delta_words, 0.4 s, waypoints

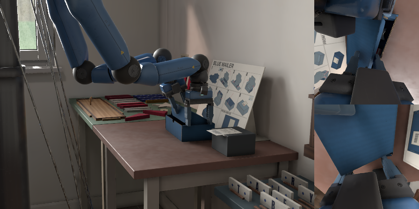R 162 349 1554, 1 100 -4, 95 0 30, 78. L 102 315 1656, 36 93 11, -89 38 -25, 41. Base. Camera 427, 0 18 98, 100 0 0

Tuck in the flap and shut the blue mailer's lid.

R left 3 down 14 near 2 tipnear 1 ccw 1 open 1 L left 6 down 18 tipaway 3 tipright 11 close 1 B500500500
